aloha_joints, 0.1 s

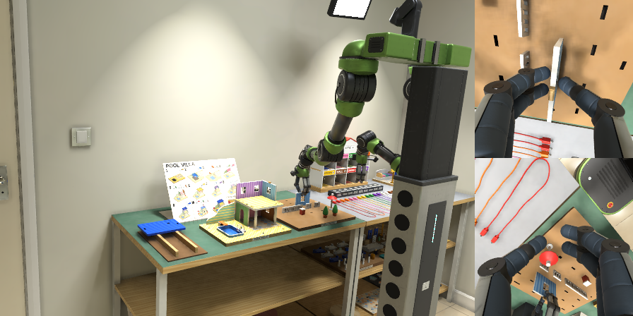R joints -2 -17 132 -26 -84 -141, 388 -259 204, 0 0 -100, -76 66 -1, 17, tips 0 -18 145, 12 17 146, -12 16 146. L joints -31 33 51 -19 -57 -143, 617 -77 92, -13 0 -99, 99 -2 -13, 10, tips 0 14 146, 12 -13 147, -12 -13 147. Torso joints 744. Base. Camera -923 1455 680, 80 -56 -19, -57 -82 5
[-0.541, 0.582, 0.895, -0.329, -0.992, -2.504, 0.08, 0.000, 0.014, 0.146, 0.012, -0.013, 0.147, -0.012, -0.013, 0.147, -0.040, -0.299, 2.309, -0.462, -1.466, -2.467, 0.13, 0.000, -0.018, 0.145, 0.012, 0.017, 0.146, -0.012, 0.016, 0.146, 0.744, 0.000, 0.000, 0.000]

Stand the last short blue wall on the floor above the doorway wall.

[-0.541, 0.583, 0.891, -0.328, -0.989, -2.504, 0.00, 0.000, 0.008, 0.146, 0.012, -0.007, 0.147, -0.012, -0.007, 0.147, -0.040, -0.300, 2.309, -0.462, -1.466, -2.467, 0.13, 0.000, -0.018, 0.145, 0.012, 0.017, 0.146, -0.012, 0.016, 0.146, 0.744, 0.000, 0.000, 0.000]
